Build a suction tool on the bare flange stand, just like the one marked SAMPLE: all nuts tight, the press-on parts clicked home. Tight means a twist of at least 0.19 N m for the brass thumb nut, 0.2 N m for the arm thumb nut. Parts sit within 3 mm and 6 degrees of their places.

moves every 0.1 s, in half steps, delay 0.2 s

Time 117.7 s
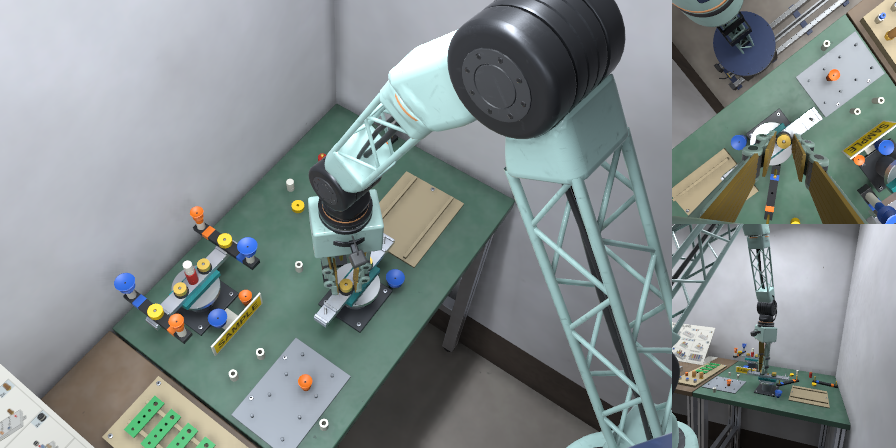C557 R502796410500600500404500471032e545610367

R500500500500418500500
R500500500500418500500
R500500500500418500500
R500500500500418500500
R500500500500418500500
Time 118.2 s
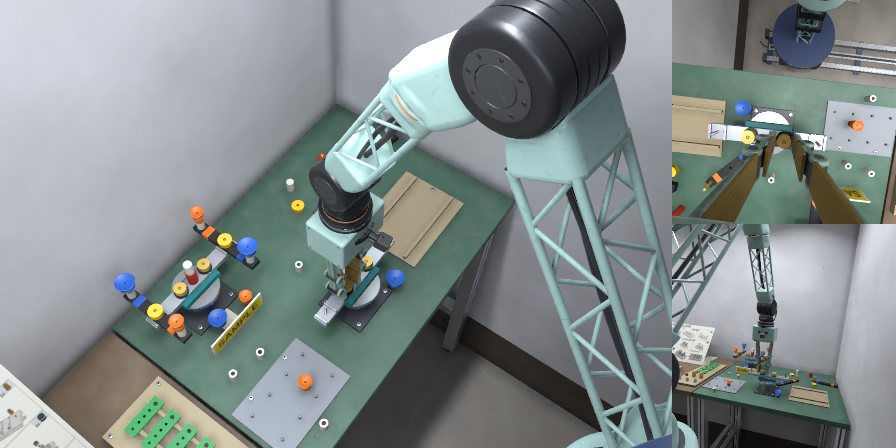C557 R502796410500600500451500413032e545610367

R500500500500418500500
R500500500500418500500
R500500500500416500500
R500500500500416500500
R500500500500418500500
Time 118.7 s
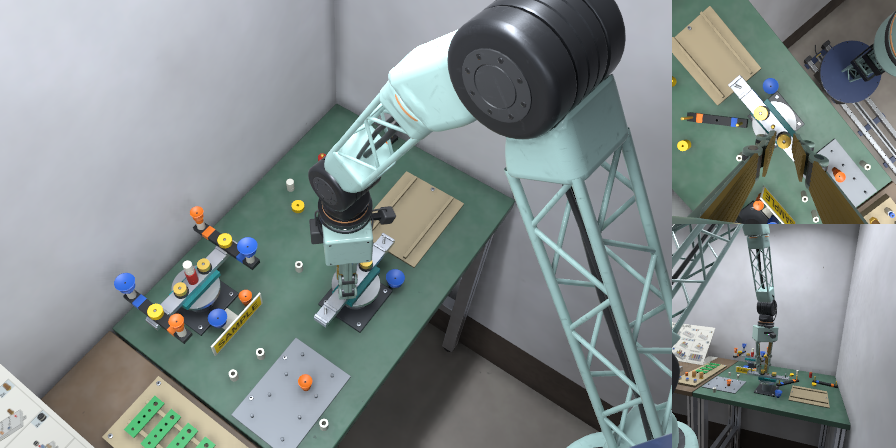C557 R502796410500600500518500402032e545610367

R500500500501418502500
R500500500501418502500
R500500500500418500500
R500500500500418500500
R500500500500418500500
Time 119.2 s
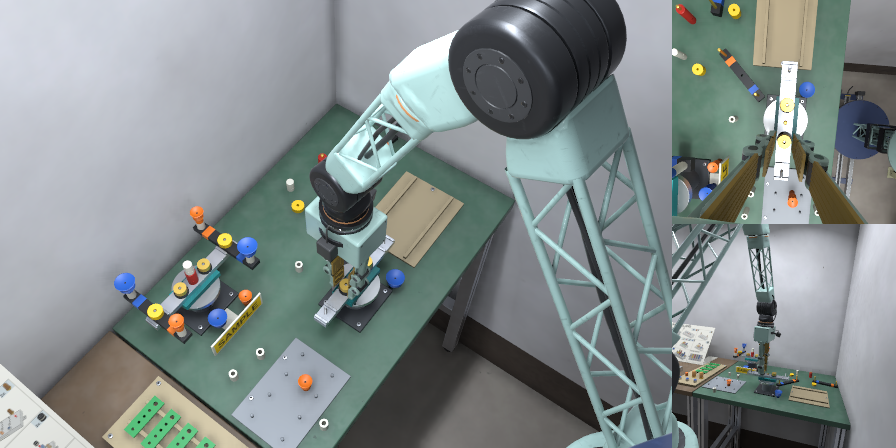C557 R502796410500600500585500448032e546610367

R502500499500418500500
R500500500500418500500
R500500500500430500500
R500500500500454500500
R500500500500476500500
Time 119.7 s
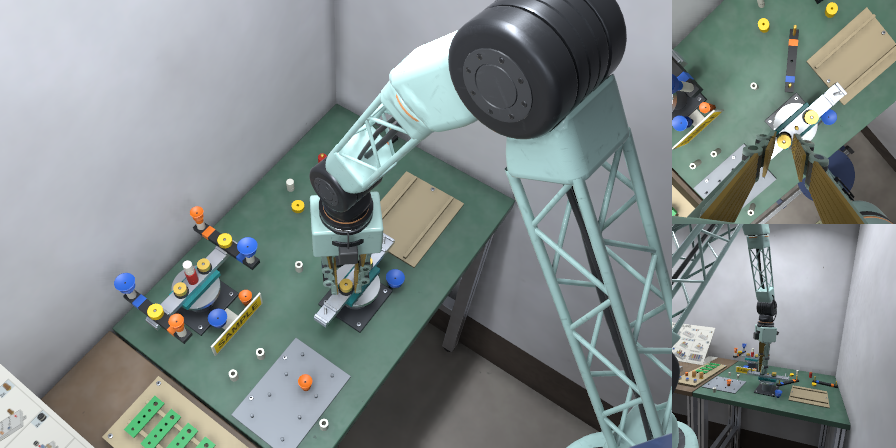C557 R502796410500600500598500519032e546610367

hold
hold
hold
R500500500500500500485
hold
hold
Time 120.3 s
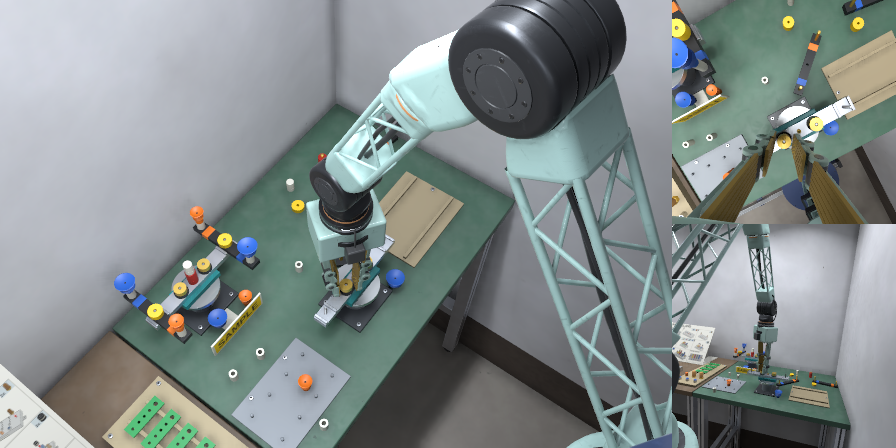C557 R502796410500600500596500529032e546610367

hold
hold
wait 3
R500500500500534500500
R500500500500568500500
R500500500500584500500
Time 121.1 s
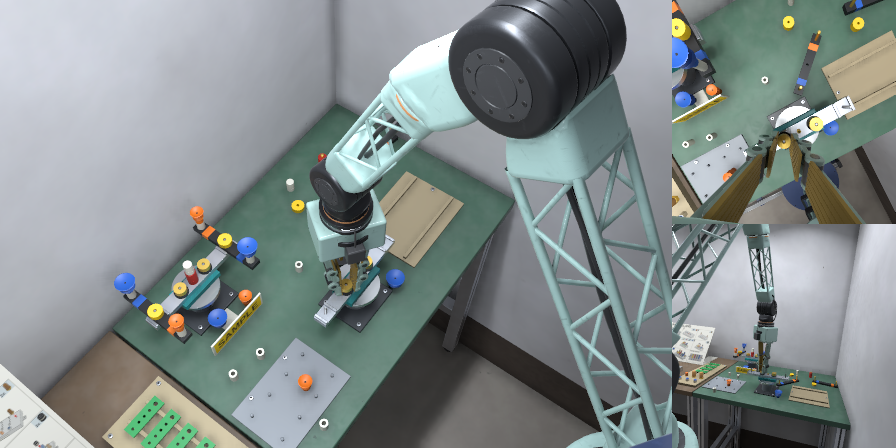C557 R502796410500600500596500529023e546610367

R500500500500584500500
R500500500500582500500
R500500500500582500500
R500500500500582500500
R500500500500582500500
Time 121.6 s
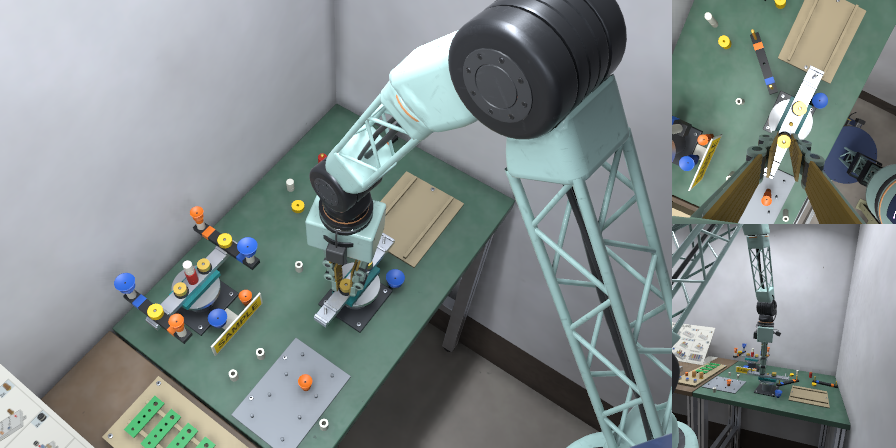C557 R502796410500600500588500453023e546610367

R500500500500584500500
R500500500500584500500
R500500500500582500500
R500500500500582500500
R500500500500582500500
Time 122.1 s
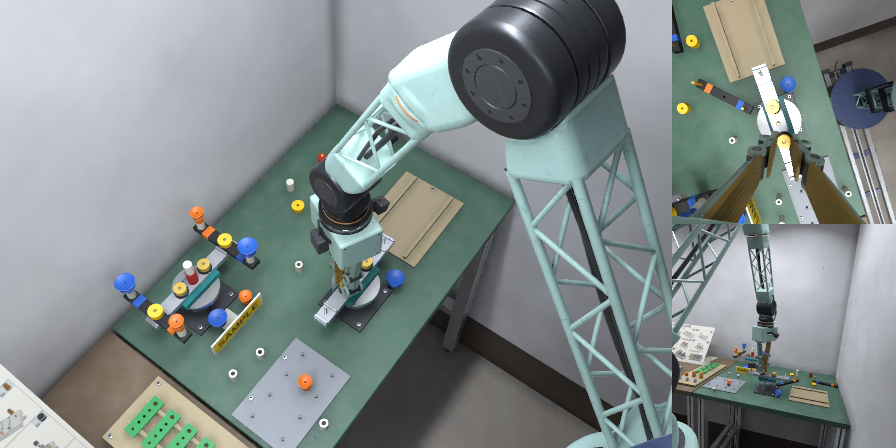C557 R502796410500600500538500408023e545610367

R500500500500582500500
R500500500500582500500
R500500500500582500500
R500500500500582500500
R500500500500584500500
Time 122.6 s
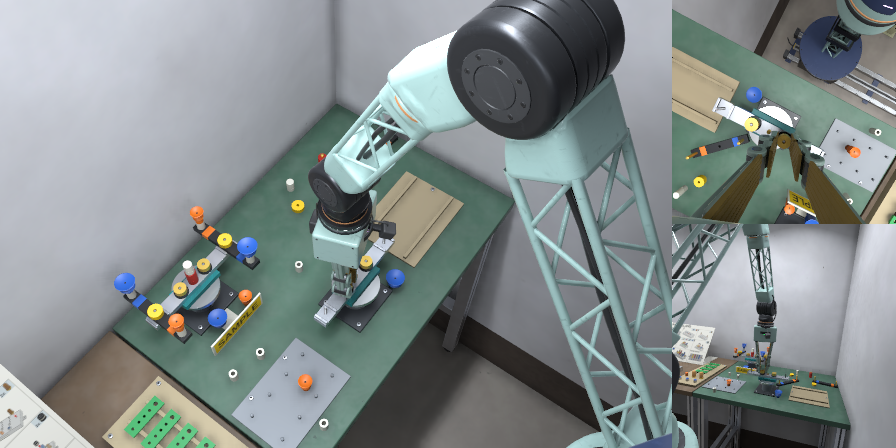C557 R502796410500600500457500410023e545610367

R500500500500584500500
R500500500500582500500
R500500500500582500500
R500500500501582502500
R500500500500584500500
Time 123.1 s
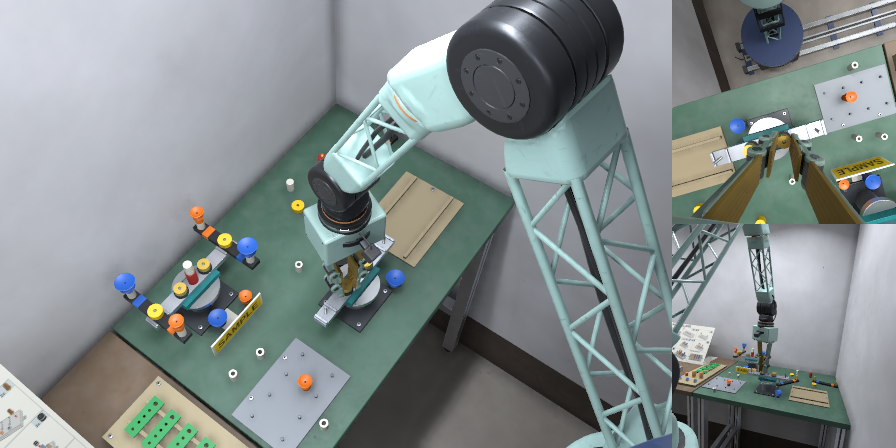C557 R502796410501600500406501465023e545610367

R500500500500584500500
R500498500500582500500
R500498500500582500500
R500498500500582500500
R500498500500582500500
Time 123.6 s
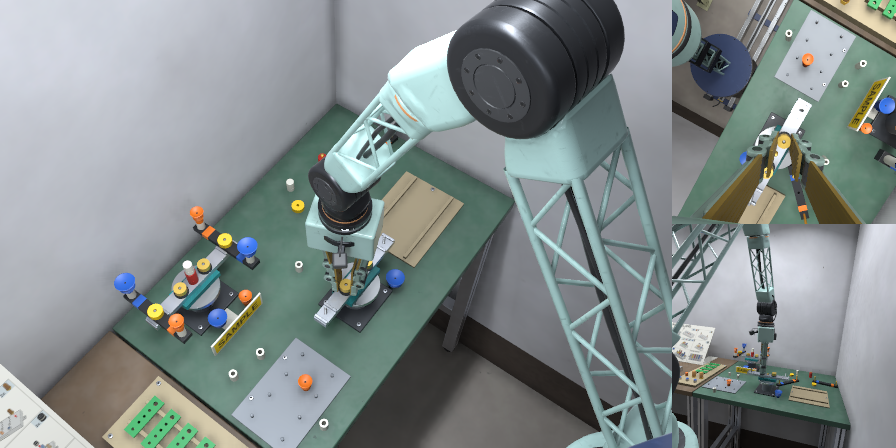C557 R502796410501600500409500541023e545610367

R500498500500582500500
R500498500500584500500
R500498500501584502500
R500498500500582500500
R500498500500582500500
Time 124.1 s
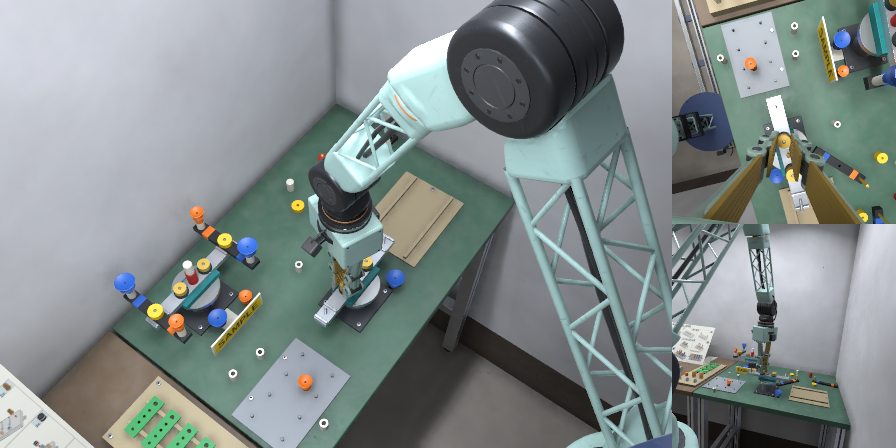C557 R502796410500600500463500593023e545610367

R500498500500582500500
R500498500500582500500
R500498500500564500500
R500498500500538500510
R500498500500518500509
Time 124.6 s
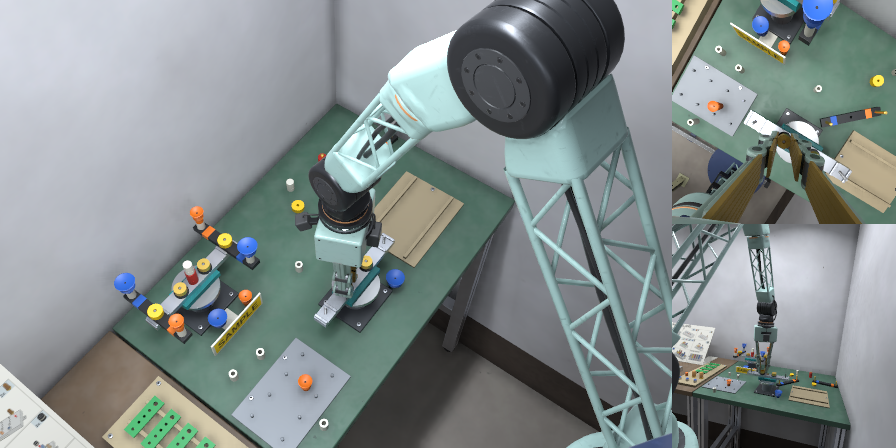C557 R502796410500600500536500593023e545610367

hold
hold
R500500500500496500500
R500500500500472500500
R500500500500440500500
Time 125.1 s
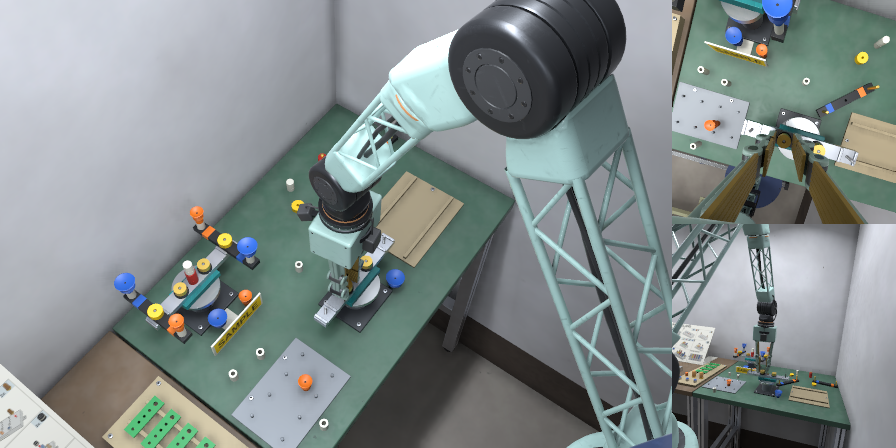C557 R502796410500600500547500588032e545610367

R500502500500422500500
R500502500500416500500
R500500500500416500500
R500498500500418500500
R500500500500418500500
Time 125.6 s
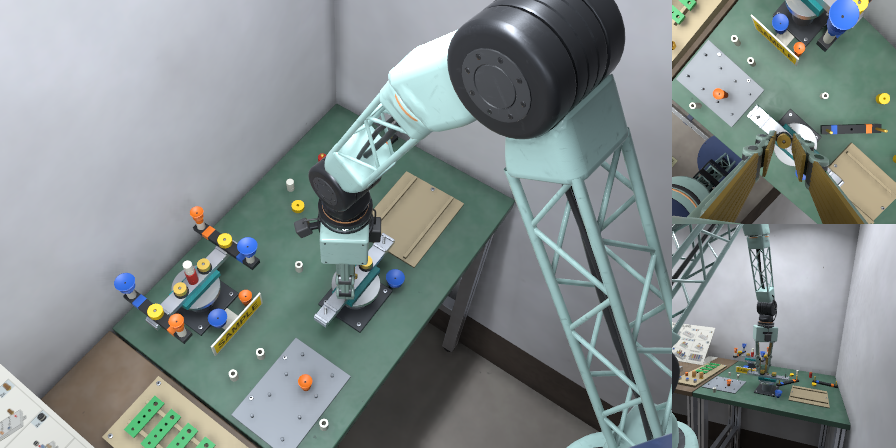C557 R502796410500600500489500599032e545610367

R500500500500418500500
R500500500500418500500
R500500500500416500500
R500500500500416500500
R500500500500418500500
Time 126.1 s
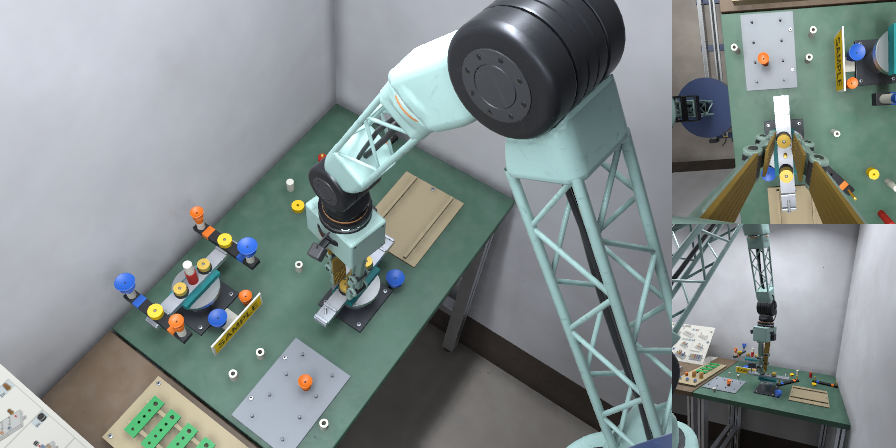C557 R502796410500600500428500570032e545610367

R500500500500418500500
R500500500500418500500
R500500500500418500500
R500500500500418500500
R500500500500418500500
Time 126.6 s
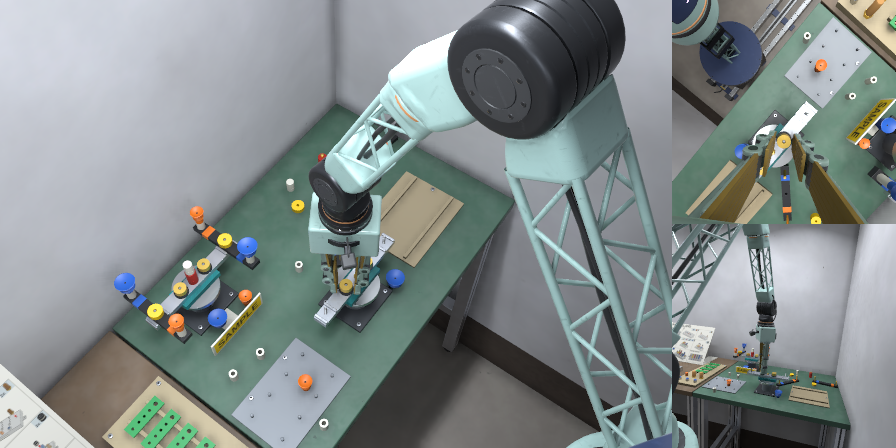C557 R502796410500600500400500492032e545610367

R500500500500418500500
R500500500500418500500
R500500500500418500500
R500500500500416500500
R500500500500416500500
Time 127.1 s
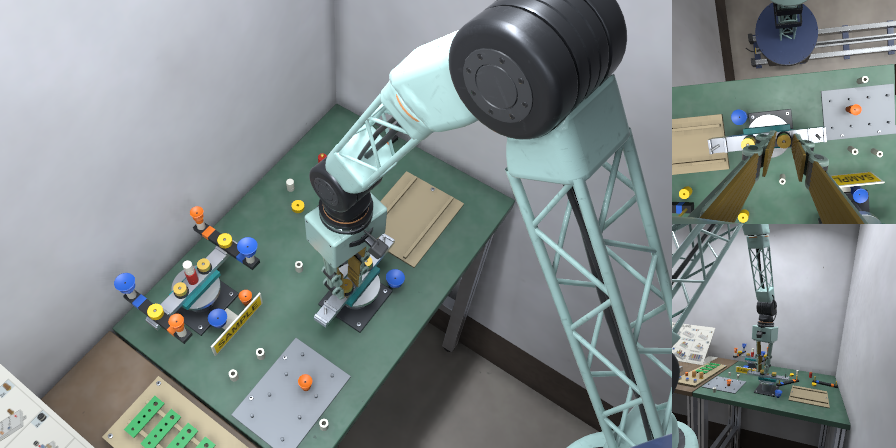C557 R502796410500600500433500426032e545610367

R500500500500418500500
R500500500500418500500
R500500500500418500500
R500500500502418499500
R500500500500418500500
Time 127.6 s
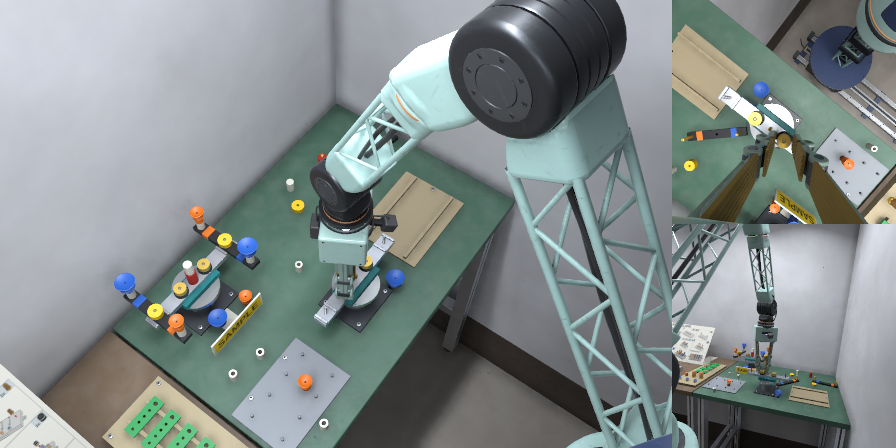C557 R502796410500600500496500400032e546610367

R500500500500418500500
R499500503500416500500
R500500500500416500500
R500500500500418500500
R500502500500418500500
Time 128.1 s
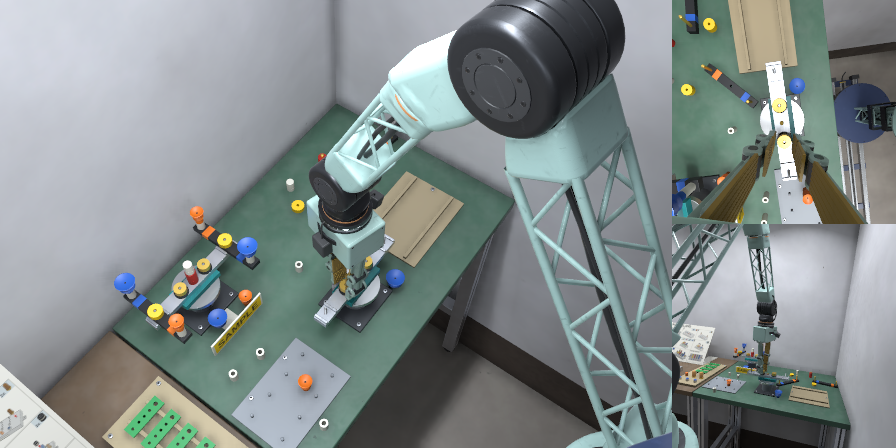C557 R502796410500600500573500431032e545610367

R500500500500418500500
R500500500500418500500
R500500500500418500500
R502500499500432500500
R500500500500456500500
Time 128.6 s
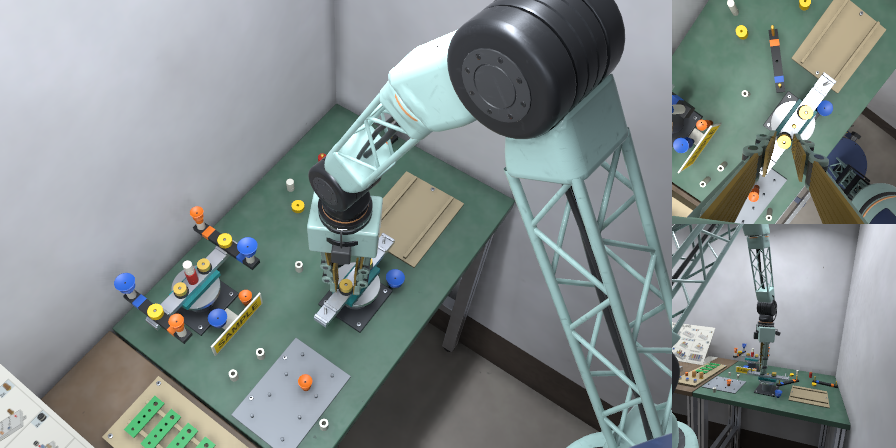C557 R502796410500600500600500501032e545610367

R500500500500480500500
R500500500500494500500
hold
R500500500500500500485
hold
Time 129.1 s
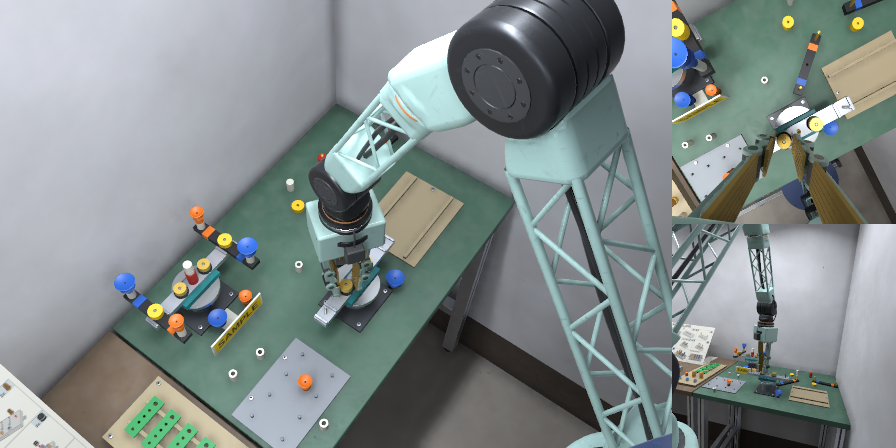C557 R503796410500600500596500529032e545610367

hold
hold
hold
hold
R500500500500534500500
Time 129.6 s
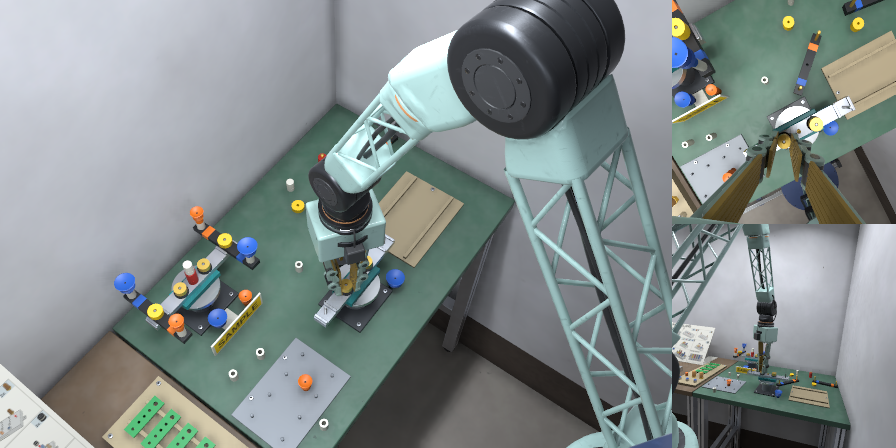C557 R502796410500600500596500529023e545610367

R500500500500568500500
R500500500500584500500
R500500500500584500500
R500500500500582500500
R500498500500582500500
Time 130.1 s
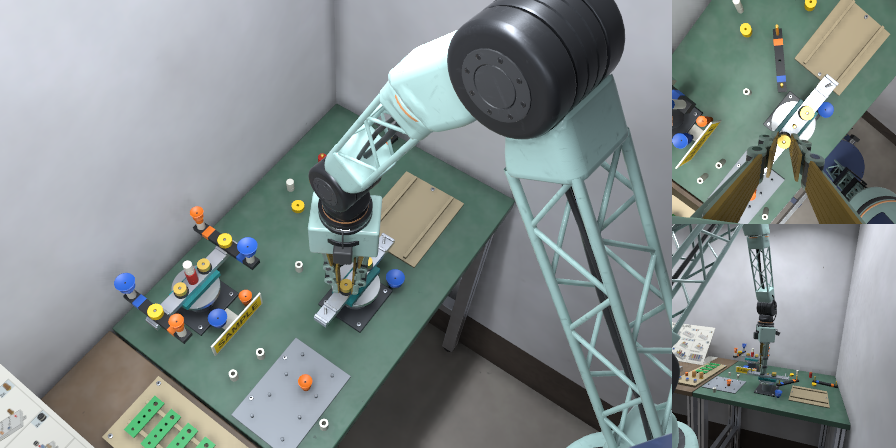C557 R502796410500600500597500474023e545610367

R500498500500582500500
R500498500500582500500
R500498500500582500500
R500498500500584500500
R500498500500584500500
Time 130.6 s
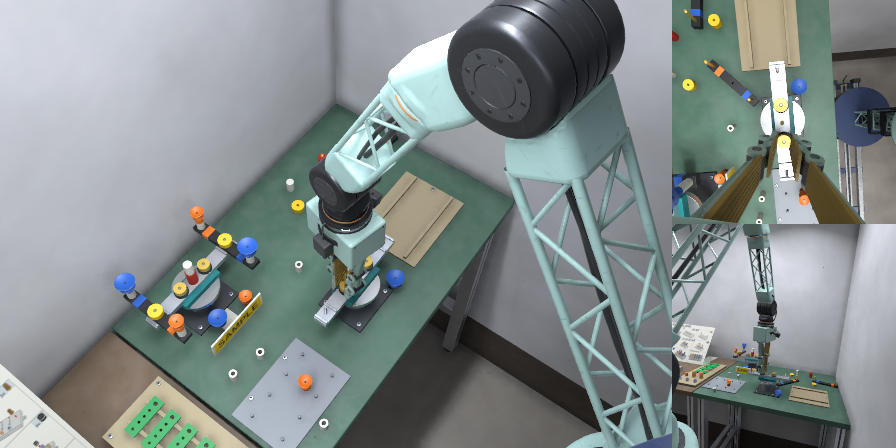C557 R502796410500600500552500415023e545610367

R500498500500582500500
R500498500500582500500
R500498500500582500500
R500498500500582500500
R500498500500582500500
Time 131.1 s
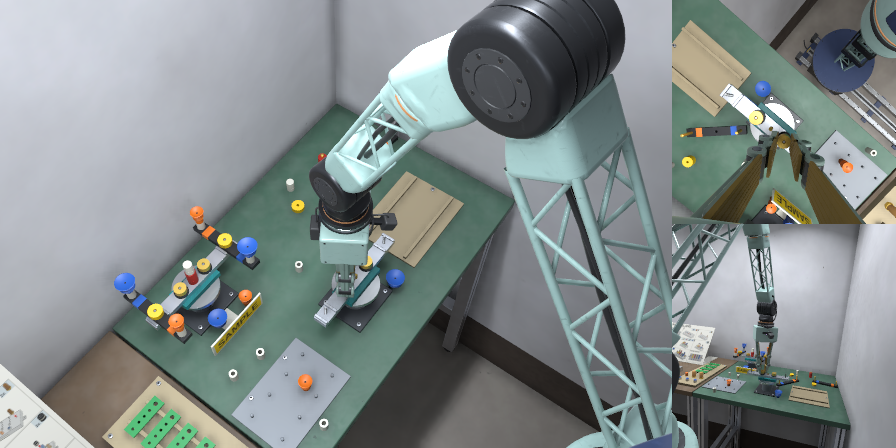C557 R502796410500600500486500401023e545610367

R500498500500584500500
R500498500500584500500
R500498500500582500500
R500498500500582500500
R500498500500582500500
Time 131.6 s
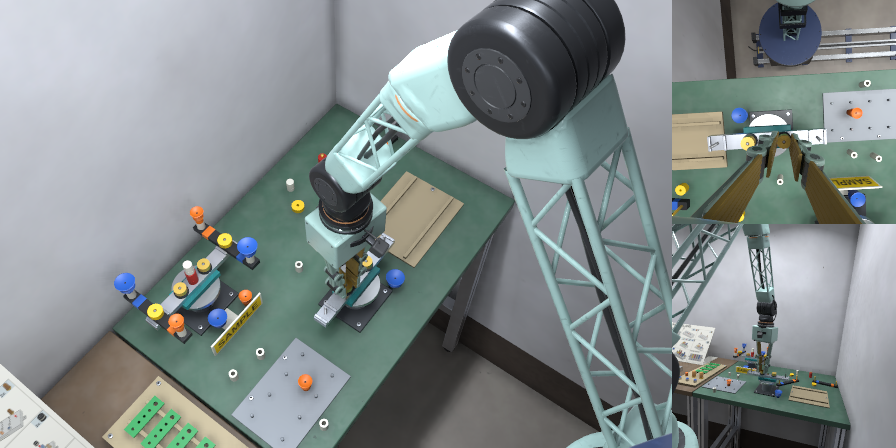C557 R502796410500600500416500445023e545610367

R500498500500584500500
R500498500500582500500
R500498500500582500500
R500498500500582500500
R500498500500584500500
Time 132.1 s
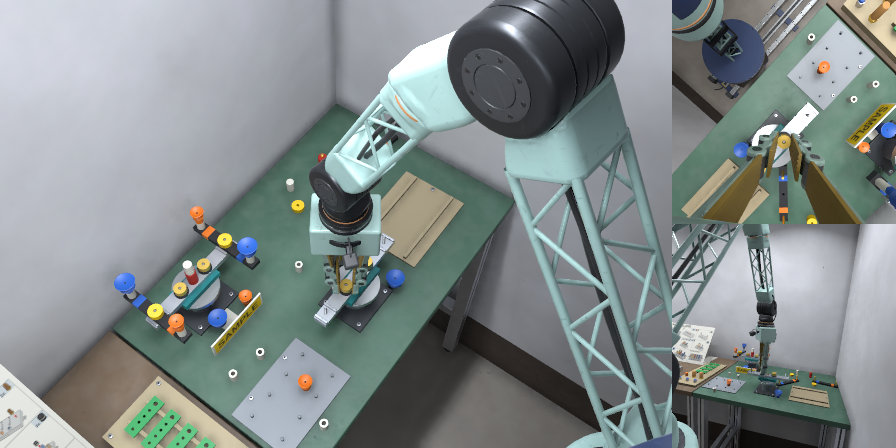C557 R502796410500600500401500511023e545610367

R500498500500584500500
R500498500500582500500
R500498500500582500500
R500498500500582500500
R500498500500582500500
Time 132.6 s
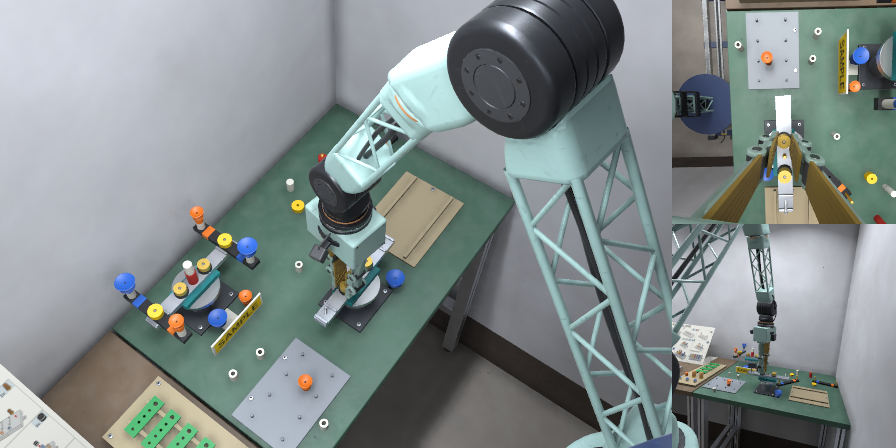C557 R502796410500600500442500582023e545610367

R500498500500582500500
R500498500500584500500
R500498500500584500500
R500498500500580500500
R500498500500562500500
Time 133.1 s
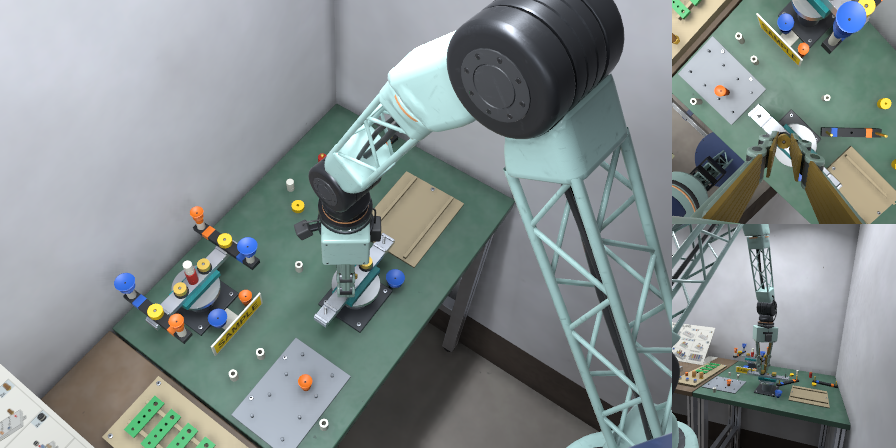C557 R502796410500600500515500599023e545610367

R500498500500540500510
R500498500500518500509
R500498500500506500500
hold
R500500500500498500500
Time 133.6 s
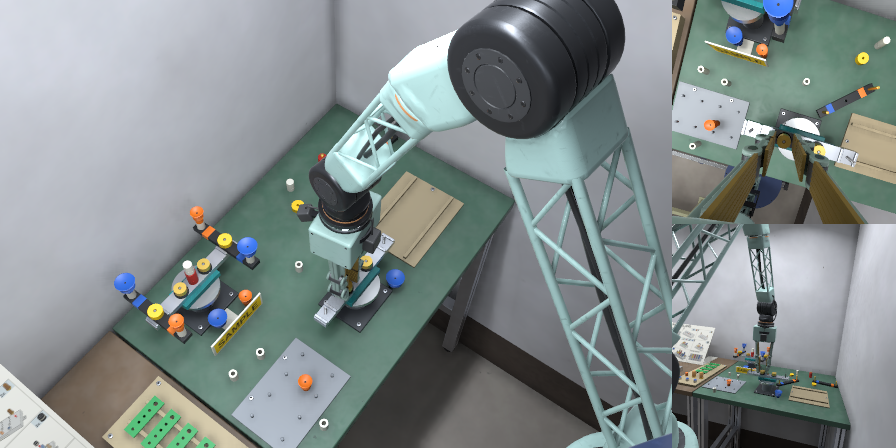C557 R502796410500600500547500588032e545610367

R500500500500472500500
R500500500500438500500
R500500500500420500500
R500500500500418500500
R500500500500418500500
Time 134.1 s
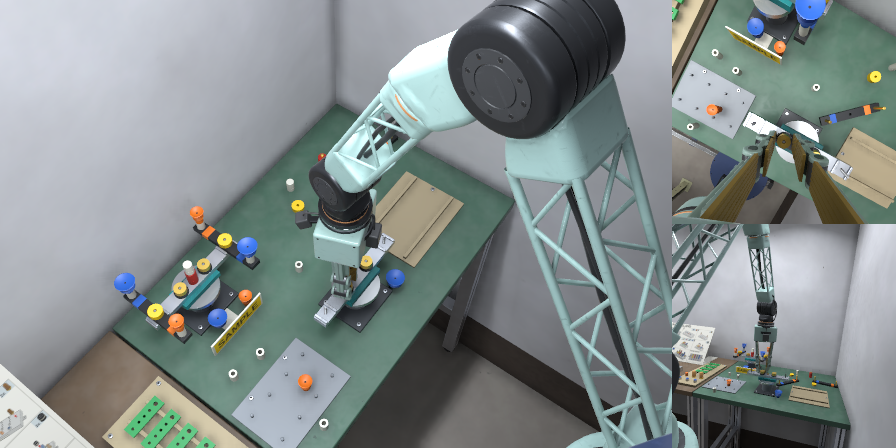C557 R502796410500600500512500599032e545610367

R500500500500416500500
R500500500500416500500
R500500500500418500500
R500500500500418500500
R500500500500418500500
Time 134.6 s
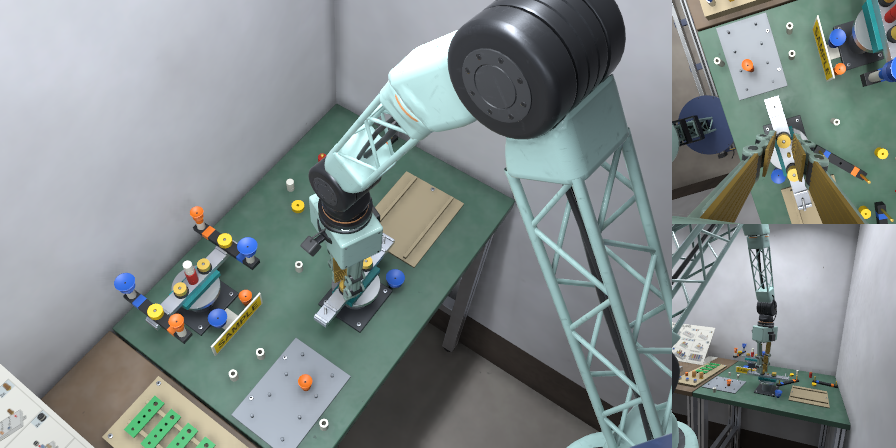C557 R502796410500600500446500584032e545610367

R500500500500418500500
R500500500500418500500
R500500500500418500500
R500500500500418500500
R500500500500418500500
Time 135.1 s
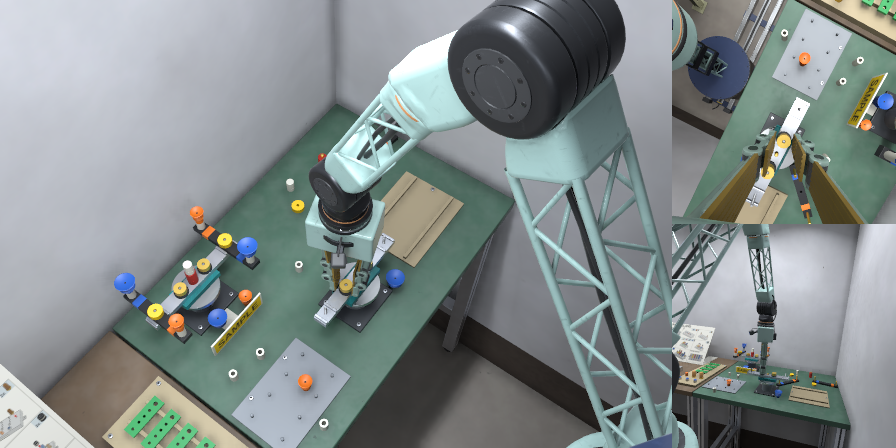C557 R502796410500600500401500516032e545610367

R500500500500416500500
R500500500500418500500
R500500500500418500500
R500500500500418500500
R500500500500418500500
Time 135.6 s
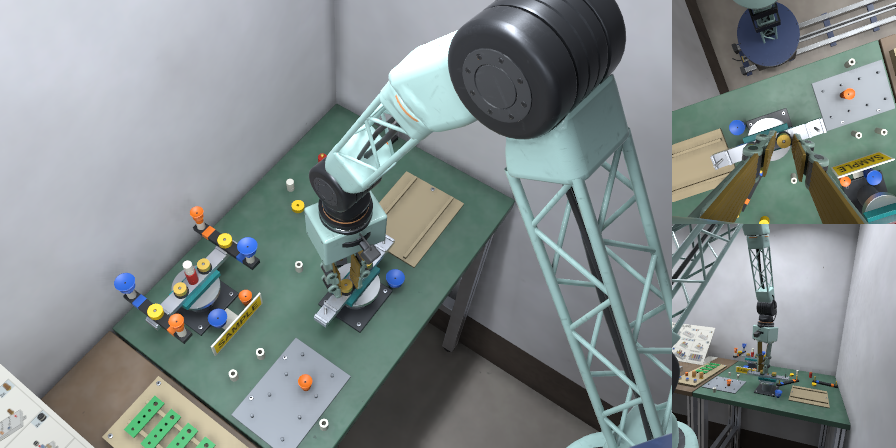C557 R502796410500600500418500443032e545610367

R500500500500418500500
R500500500500418500500
R500500500500416500500
R500500500500416500500
R500500500500418500500
